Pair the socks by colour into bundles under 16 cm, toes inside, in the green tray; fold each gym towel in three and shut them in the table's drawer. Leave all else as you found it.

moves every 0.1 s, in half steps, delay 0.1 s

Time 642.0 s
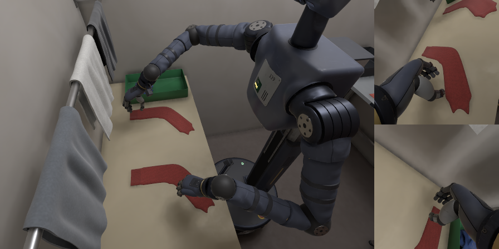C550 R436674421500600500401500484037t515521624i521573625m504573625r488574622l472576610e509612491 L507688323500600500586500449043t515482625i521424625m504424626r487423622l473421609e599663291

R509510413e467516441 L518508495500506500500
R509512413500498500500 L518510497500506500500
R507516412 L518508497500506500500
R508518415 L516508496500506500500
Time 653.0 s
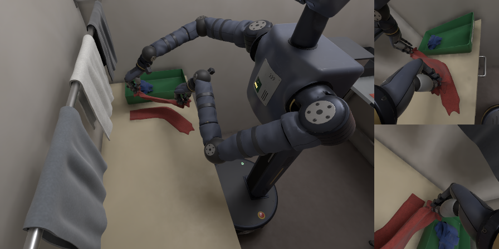C550 R431671456500600500402500478000t514540625i522550626m502550626r487547622l472549609e521607505 L498671436500600500578500437000t514457625i522447627m504448626r487453622l472451609e527646344

L500500500
hold
R500500500
hold
R501502502 L502502501
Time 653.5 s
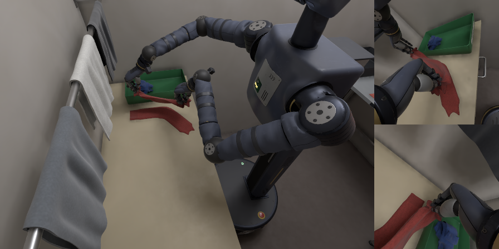C550 R431671456500600500402500478000t514540625i522550626m502550626r487547622l472549609e521607505 L498671436500600500578500437000t514457625i522447627m504448626r487453622l472451609e527646344

R503506505 L503506505e492490500
R503512511 L503512511e484482499
R504520514 L502520513e483480501
R504528514 L502528513e485482500
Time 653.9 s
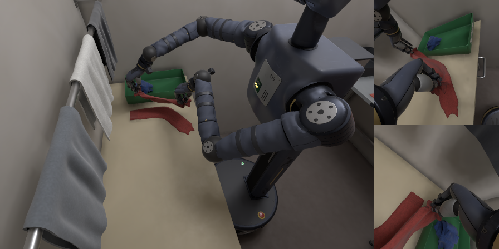C550 R432673458500600500402500478000t514540625i522550626m502550626r487547622l472549609e521607505 L498673438500600500578500437000t514457625i522447627m504448626r487453622l472451609e525644344

R502532509 L504532509e486482498
R498532493 L499530496e485484487
R495528480 L495528480e492494477
R493524473 L494526471e500506471
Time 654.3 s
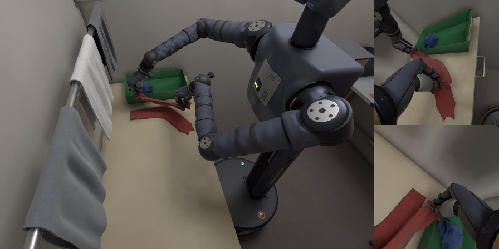C550 R432680458500600500402500478000t514540625i522550626m502550626r487547622l472549609e522609504 L499679439500600500577500437000t514457625i522447627m504448626r487453622l472451609e522640343

R494524471 L494524469
R496526472 L494524471
R495526474 L493526475
R494528477 L494528477
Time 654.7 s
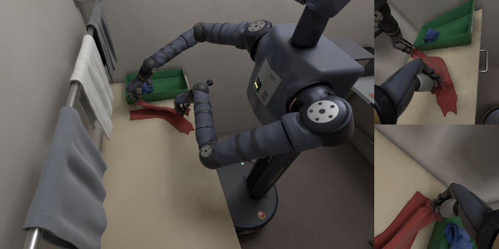C550 R430685452500600500402500478000t514540625i522550626m502550626r487547622l472549609e518613500 L497685432500600500578500437000t514457625i522447627m504448626r487453622l472451609e522642336

R494530477 L494530477
R494530477 L495532480
R495532482 L495532480
R496534484e489512482 L496532484
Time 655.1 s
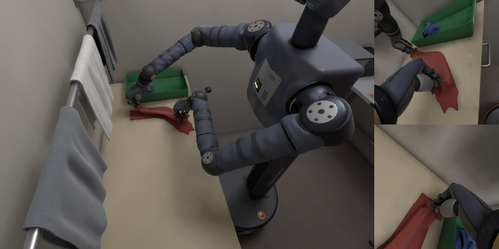C550 R429692447500600500402500478000t514540625i522550626m502550626r487547622l472549609e515617496 L496692428500600500578500437000t514457625i522447627m504448626r487453622l472451609e524644332

R498534487 L498534487e515518490
R497530489 L499534489
R500528492 L498528491
R499518496 L499520496
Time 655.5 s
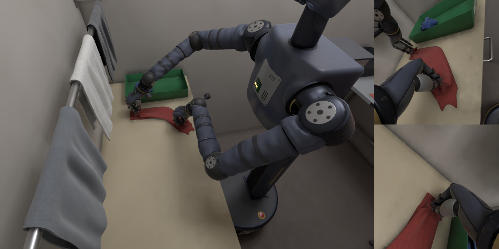C550 R428700445500600500402500478000t514540625i522550626m502550626r487547622l472549609e513620492 L495699425500600500578500437000t514457625i522447627m504448626r487453622l472451609e527647329

R499512498 L499512498
hold
hold
hold
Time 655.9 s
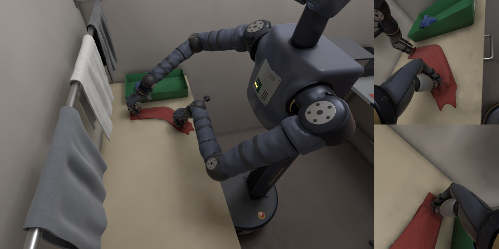C550 R428702444500600500402500478000t514540625i522550626m502550626r487547622l472549609e513622491 L495702424500600500578500437000t514457625i522447627m504448626r487453622l472451609e528648329

Rt505537481i496479490m502490495l500501501 Lt505464481i497522489m501510494l500499500
Rt503523490i498492497m502498497r500506500l499506501 Lt503479490i498512494m501503496r500494500l499494501
Rt501501497i499505499m502508499r500510500l500512501 Lt501501498i499497499m500494499r500491500l499488501
Rt501490499i499513500m501512500r500517502l500517501 Lt500513500i499491499m500490500r500488500l500485500
Rt501488500i499511499m501512500r500511500l502507499 Lt501515500i500491499m500491500r500492499l501490500
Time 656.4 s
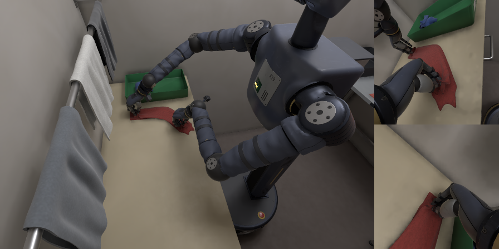C550 R428702444500600500402500478000t514541624i521554626m504555625r487555622l471558610e513622491 L495702424500600500578500437000t514458624i521444626m504444625r487446622l471442610e528648329

Rt501489501i499510500l501505499 Lr500492500l501495499
Rt500496500i500503500m501502500 Lt500504500i500498500m500498500
Rt501500500
Rt500501500m500499500 Li500501500m500501500
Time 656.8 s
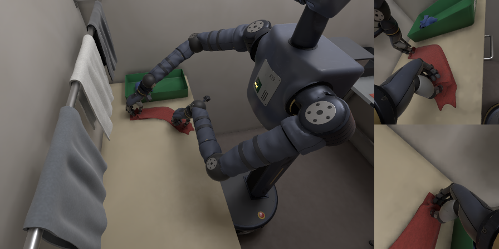C550 R428702444500600500402500478019t515530624i521564625m504564625r487564622l472566609e513622491 L495702424500600500578500437019t515470624i521436625m504436625r487436622l472435609e528648329

Lt500499500
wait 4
R500492500t500493500i500507500m500507500r500508500l500507500 L500492500t500507500i500493500m500492500r500493500l500493500
R500482500t500484500i500516500m500515500r500514500l500514500 L500482500t500516500i500485500m500485500r500486500l500487500
R502464501t500485500i500515500m500515500l500515500 L501466498t500516500i500485500m500485500l501487500
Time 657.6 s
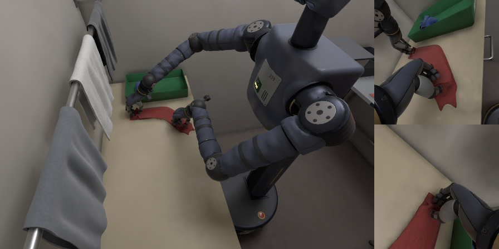C550 R428701444500600500402500478026t515526624i521568625m504568625r487568622l472570609e513621491 L495700424500600500578500437026t515473624i521433625m504432625r487432622l472430609e528648329

R502452501t500490500r500510500 L501452496500498500500m500490500r500490500l501491500
R504448501500502500500r500505500 L498446485500492500500i500496500m500496500l500494500
R507454498500506500500 L495448467500486500500
R511466499500508500500 L490458449500482500500e492488464
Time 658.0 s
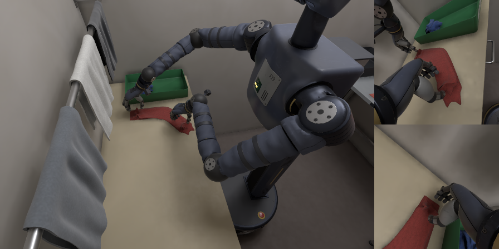C550 R429691444500600500402500479052t515514624i521580625m504580625r487580622l472582609e514617494 L495690422500600501580500440052t515487624i521420625m504420625r487419622l473418609e526646327

R514476496500508500500 L487472438498484499500
R516484496500508500500 L485480431498486499500
R518488497500506500500 L483484429500486500500
R520492497500506500500 L483488430500486500500
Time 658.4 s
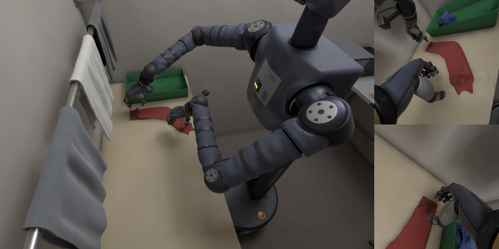C550 R432686444499600500401499485052t515513624i521580625m504580625r487581622l472582609e516616497 L492684408500600500587500450052t515487624i521420625m504420625r487419622l473417609e525644317

R521492498500508500500 L483490430500484500500
R524492497501510498500 L481490430500482500500e511490449
R526494495501512498500 L481492430498480499500e510488451
R529494494500514500500 L479494429498478499500e515492456
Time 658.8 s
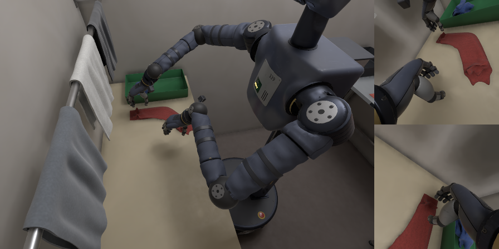C550 R437684443500600500400500492052t515513624i521580625m504580625r487581622l472582609e518615499 L487681392499600500593501462052t515487624i521420625m504420625r487419622l473417609e528643305

R533494495500516500500 L476494431500476500500e516494459
R537494494500516500500e508496509 L476496431500476500500e516492461
R540496493500516500500 L476496433500476500500
R540496491501516498500 L474496432500476500500
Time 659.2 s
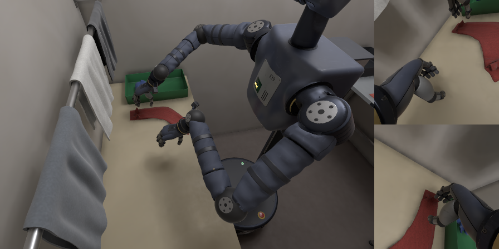C550 R444683442499600500400499504052t515513624i521580625m504580625r487581622l472582609e520615501 L482680376500600500598500480052t515487624i521420625m504420625r487419622l473417609e531641295

R542496491501514498500 L472496432500476500500
R546498492500514500500 L472498432498478499500
R548500491500514500500 L471498433498478499500
R545498490499514498500 L474498440500480500500
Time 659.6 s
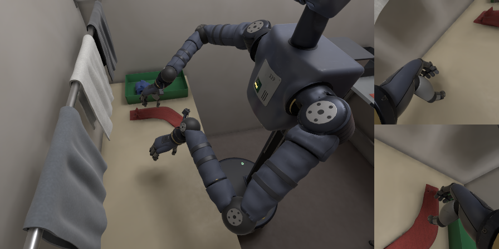C550 R454682440499600500401499516052t515513624i521580625m504580625r487581622l472582609e522616502 L476680361500600500600500498052t515487624i521420625m504420625r487419622l473417609e535640288

R538498490501512498500 L477498450500482500500e506488479
R527500493500508500500 L483500464500488500500
R516502496500504500500 L489500480500494500500
R508500500 L496500491500496500500
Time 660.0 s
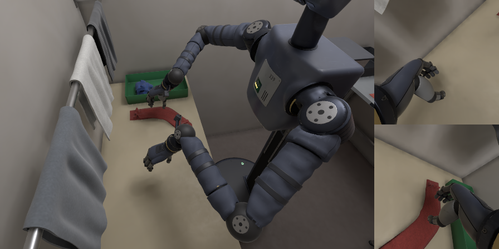C550 R462682438499600500403499524052t515513624i521580625m504580625r487581622l472582609e523618503 L472679351500600500600500509052t515487624i521420625m504420625r487419622l473417609e537638283

hold
hold
hold
R505500497500502500500t500499500i500501500m500501500r500501500l500501500
R512500493500506500500
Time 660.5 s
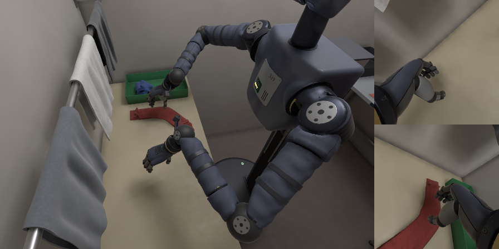C550 R462682438500600500403500524052t515513624i521580625m504580625r487581622l472582609e523618503 L471679351500600500599500510052t515487624i521420625m504420625r487419622l473417609e538638283

R525500486500508500500l500501500e493502494
R537502481500512500500
R546504478500516500500 L500500500
R551506475501520498500
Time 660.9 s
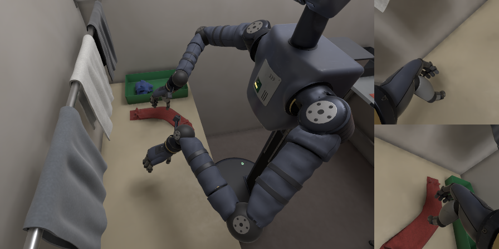C550 R467682436499600500405499530054t515512624i521581625m504581625r487581622l472584609e522619502 L471679351500600500599500510052t515487624i521420625m504420625r487419622l473417609e538638283

R551508473501522498500
R551512473500522500500
R551516473500524500500
R551518475500526500500
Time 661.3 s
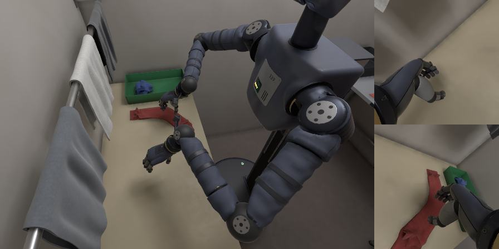C550 R479684430500600500411500545054t515512624i521581625m504581625r487581622l472584609e520625497 L471679351500600500599500510052t515487624i521420625m504420625r487419622l473417609e538638283

R548522477501528498500e490538462
R544528477501528498500e493538458
R539534480500524500500e500540463
R532540482500518500500
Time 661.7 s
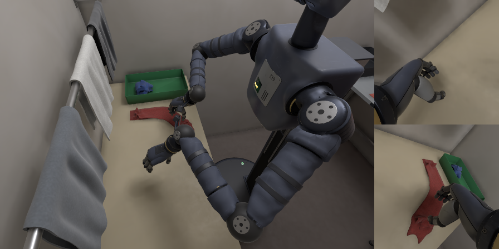C550 R490689425500600500422500563054t515512624i521581625m504581625r487581622l472584609e519634488 L471679351500600500599500510052t515487624i521420625m504420625r487419622l473417609e538637283

R522542488501510498500
R514540494
R507530496
R502518499
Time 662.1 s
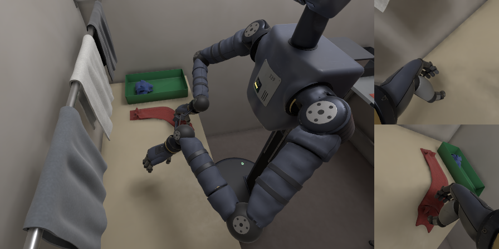C550 R495698422500600500428500570054t515512624i521581625m504581625r487581622l472584609e521641483 L471679351500600500599500510052t515487624i521420625m504420625r487419622l473417609e538638283

R502514501
R502512501
R500510500
R500508500
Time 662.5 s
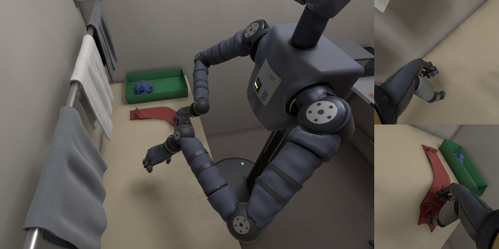C550 R496701422500600500428500570054t515512624i521581625m504581625r487581622l472584609e522642483 L471679351500600500599500510052t515487624i521420625m504420625r487419622l473417609e538638283

R500508500
R500510500
hold
hold
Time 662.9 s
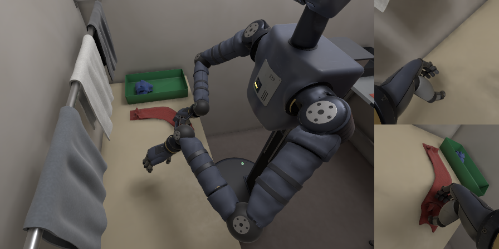C550 R495703422500600500428500570054t515512624i521581625m504581625r487581622l472584609e522643483 L471679351500600500599500510052t515487624i521420625m504420625r487419622l473417609e538638283

hold
R498502501t500505500i500496500m500496500r500496500l500496500
R497502503i500495500r500495500
R497502503t500505500i500495500m500495500r500495500l500496500
R497502503t500504500i500495500m500496500r500495500l500496500
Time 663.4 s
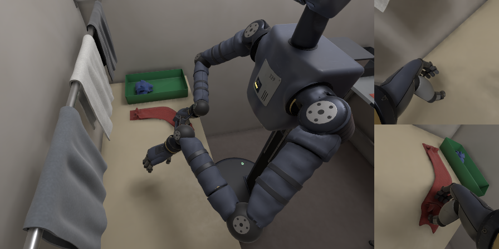C550 R495704422500600500428500570047t515516624i521578625m504578625r487578622l472580609e522643483 L471679351500600500599500510052t515487624i521420625m504420625r487419622l473417609e538638283

R494502505t500504500i500495500m500496500r500495500l500496500
R494502505t500504500i500495500m500496500r500495500l500496500
R497502503t500504500i500495500m500496501r500494500l500496500
R497502503t500504500i500495500m500496501r500494500l501495500
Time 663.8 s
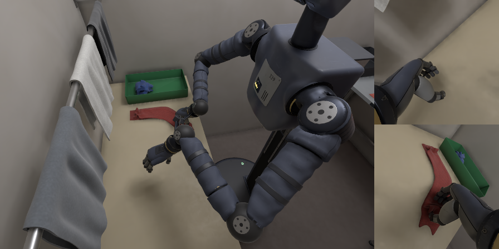C550 R494704423500600500428500570037t515520624i521572625m504573625r487572622l472576609e522642483 L471679351500600500599500510052t515487624i521420625m504420625r487419622l473417609e538638283

R497502503t500504500i500495500m500496500r500494500l501495500
R497502503t500505500i500495500m500495500r500494500l500495500
R497502503t500505500i500495500m500495500r500494500l500495500
R496502505t500505500i500495500m500496500r500494500l500495500
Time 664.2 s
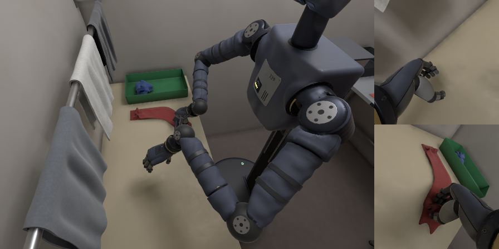C550 R493704424500600500428500570027t515525625i521567625m504567625r487565622l473569609e522642484 L471679351500600500599500510052t515487624i521420625m504420625r487419622l473417609e538638283

R496502505t500505500i500495500m500496500r500494500l500495500e497492503
R495502503t500505500i500495500m500496500r500494500l500494500
R495502503t500505500i500495500m500496501r500494500l500494500
R496502505t499505500i500494500m500496501r500494499l500494500
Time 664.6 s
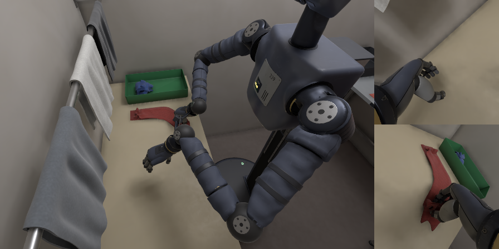C550 R492704425500600500428500570016t516531625i521561626m504562625r487557622l472563609e522641485 L471679351500600500599500510052t515487624i521420625m504420625r487419622l473417609e538637283

R496504505t499506500i500494500m500495500r500494499l500494500
R497504503t500506500i500494500m500495500r500494500l500494500
Rt500507499i500494499m500495500l500494500
R499504502t500508499i500493499m500495500l501494500
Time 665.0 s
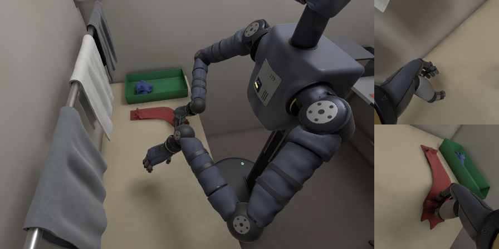C550 R491703425500600500428500570005t515535625i521555626m504556625r487550622l472555610e522640485 L471679351500600500599500510052t515487624i521420625m504420625r487419622l473417609e538637283

Rt500504499i500493499m500495500
Rm500494499
Rt500513496i499494498m500497498
Rt502528490i498489495m500495497
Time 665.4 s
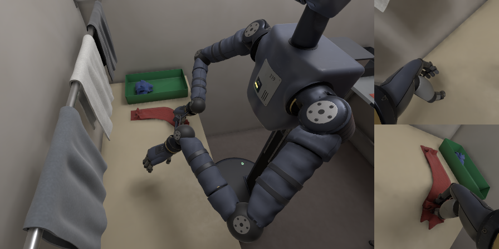C550 R491703426500600500428500570003t515533626i521550626m504552626r487548622l473549610e522640486 L471679351500600500599500510052t515487624i521420625m504420625r487419622l473417609e538637283

Rt504540482i498482492m501492495
R499500502500498500500t505543478i498478489m501490494
R499494504
R494484505500496500500
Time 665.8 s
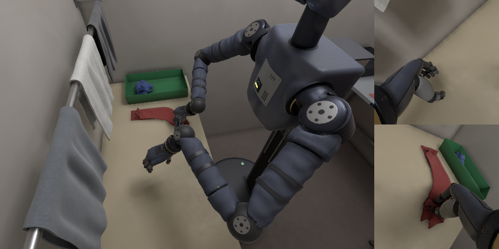C550 R491703426500600500428500569000t515536626i521552626m504552625r487548622l473549610e522640486 L471679351500600500599500510052t515487624i521420625m504420625r487419622l473417609e538637283

R490474505500492500500
R485468508500488500500
R480464511500486500500
R476464512500484500500
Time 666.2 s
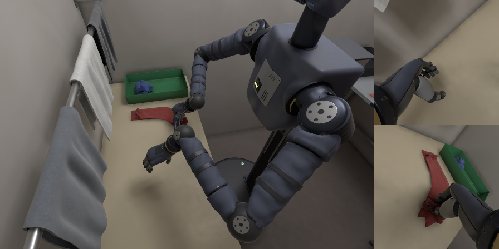C550 R489698427500600500424500565000t516537625i522552626m504553625r487548622l473549610e522637489 L471679351500600500599500510052t515487624i521420625m504420625r487419622l473417609e538637283

R471468514499482502500i497477489
R469472514500480500500e497462526
R467472513500480500500
R465476515500480500500m501489495
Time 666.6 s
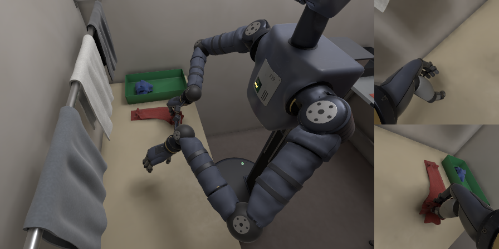C550 R483691430500600500416500554000t516537625i522552626m504552625r487548622l473549610e521629494 L471679351500600500599500510052t515487624i521420625m504420625r487419622l473417609e538637283

R463480514500480500500
R461482514499480502500
R461484514499482502500
R463488514500484500500
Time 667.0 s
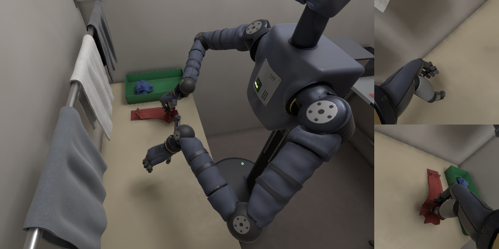C550 R475686433500600500408500540000t516537626i522552626m504552626r487548622l473549610e522623499 L471679351500600500599500510052t515487624i521420625m504420625r487419622l473417609e538637283

R468492511500486500500
R477494508500490500500
R486496504
R491498502500498500500
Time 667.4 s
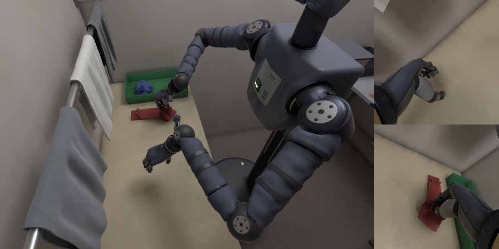C550 R468684435500600500405500530000t517537626i522553626m504552626r487548622l473549610e522620501 L471679351500600500599500510052t515487624i521420625m504420625r487419622l473417609e538637283

hold
hold
hold
hold
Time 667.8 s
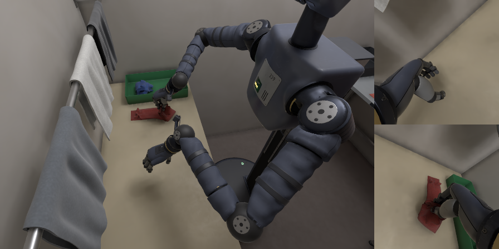C550 R466684436500600500404500529000t517537626i522553626m504552626r487548622l473549610e522619501 L471679351500600500599500510052t515487624i521420625m504420625r487419622l473417609e538637283

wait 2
R498500501500498500500
R492500506500494500500
R483502510500490500500
R475502514500488500500
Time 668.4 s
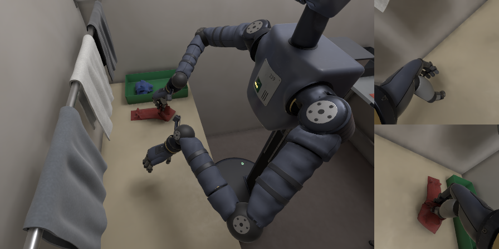C550 R466684436500600501404500527000t517537626i522553626m504552626r487547622l473549610e522619501 L471679351500600500599500510052t515487624i521420625m504420625r487419622l473417609e538637283

R468504518499484502500
R463508519498482501500
R463512519498480499500
R464512517500480500500e498486506
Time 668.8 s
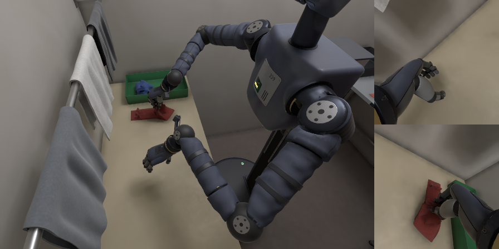C550 R459686440500600500401500516000t517537626i522553626m504552626r487547622l473549610e524617503 L471679351500600500599500510052t515487624i521420625m504420625r487419622l473417609e538637283

R466514515500478500500
R466516515499478502500
R467520513499482502500
R467524513500484500500
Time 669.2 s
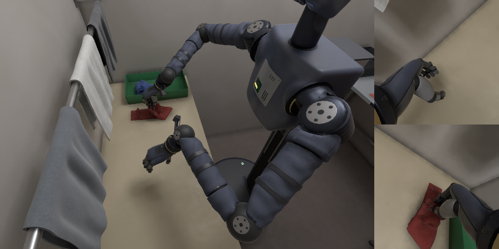C550 R451689443500600500400500499000t517537626i522553626m504552625r487547622l473549610e523615504 L471679351500600500599500510052t515487624i521420625m504420625r487419622l473417609e538638283

R470526510500484500500
R472528509500486500500
R477528506500488500500
R482524505499488502500
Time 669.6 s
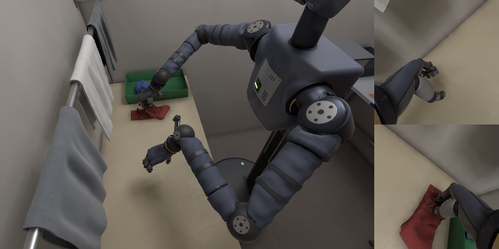C550 R444695446501600500401501488000t517538626i522553626m504552625r487547622l473549610e521616502 L471679351500600500599500510052t515487624i521420625m504420625r487419622l473417609e538638283

R488518505499492502500
R495510503500496500500
R498504499
hold
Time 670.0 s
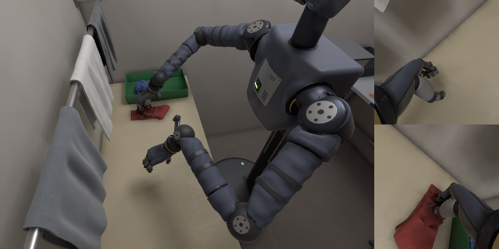C550 R441699447500600500402500481000t518538625i522553626m504552625r487547622l473549610e520618500 L471679351500600500599500510052t515487624i521420625m504420625r487419622l473417609e538638283

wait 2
Rt502537481i498479490m501492495r500501500l499502500
Rt500520491i499492496m500500498r500508500l498507501
Rt498499498i500508500m500510500r500514500l499512500
Rt498491499i501512500m500512500r500515500l500513500
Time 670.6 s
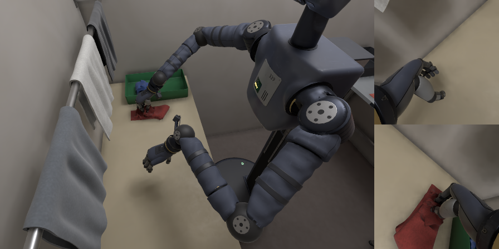C550 R441699446500600500402500481000t517538625i520554626m504553625r487550622l472551610e520618500 L471679351500600500599500510052t515487624i521420625m504420625r487419622l473417609e538638283

Rt498488500i500512499m500511500r500510500
Ri500506499m500505500l501507499
Rt500497500i500501499m500501500
Ri500499500
